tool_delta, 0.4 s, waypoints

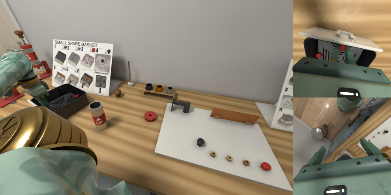R 339 100 -101, 0 100 0, -62 0 78, 110. L -478 392 445, 1 100 0, -84 1 54, 19. Base. Head 52 37. Camera 450, 0 61 80, 100 0 0

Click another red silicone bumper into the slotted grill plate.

R500500500 L500500504500500500481
